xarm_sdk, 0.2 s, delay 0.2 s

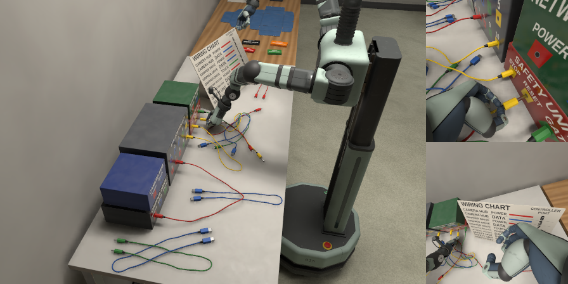R 482 -311 1157, -11 84 -53, 65 -34 -68, 14, tips 14 21 90, 14 58 91, 6 36 62, -8 34 55. L 585 22 831, 61 -42 -67, 2 -84 54, 0, tips 15 -29 90, 16 -44 92, 6 -38 53, -8 -36 47. Base. Camera 250 1358 1867, 17 -74 -65, -98 -22 -1
right.set_servo_cartesian([482.1, -310.7, 1156.8, -127.9, -30.6, 28.9])
right.set_gripper_position(149)
right.move_thumb(14.2, 20.6, 90.3)
right.move_index(14.1, 58.5, 91.4)
right.move_middle(5.6, 36.2, 62.2)
right.move_ring(-8.4, 34.0, 55.3)
left.set_servo_cartesian([585.5, 21.5, 830.6, 141.4, -30.6, 23.3])
left.set_gripper_position(0)
left.move_thumb(14.9, -29.3, 90.4)
left.move_index(16.0, -43.6, 91.6)
left.move_middle(5.8, -37.8, 53.2)
left.move_ring(-8.2, -35.9, 47.2)
base.move(0.0, 0.0, 0.0)

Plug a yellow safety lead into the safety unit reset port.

right.set_servo_cartesian([481.7, -310.6, 1156.9, -127.9, -30.6, 28.9])
right.set_gripper_position(150)
right.move_thumb(14.2, 20.8, 90.3)
right.move_index(14.3, 59.2, 90.8)
right.move_middle(5.6, 36.2, 62.3)
right.move_ring(-8.3, 34.0, 55.4)
left.set_servo_cartesian([602.0, 21.8, 830.5, 141.4, -30.6, 23.3])
left.move_thumb(17.9, -51.4, 76.4)
left.move_index(21.1, -24.7, 75.6)
left.move_middle(5.8, -37.9, 53.1)
left.move_ring(-8.2, -36.0, 47.2)
base.move(-0.1, 0.2, 0.0)
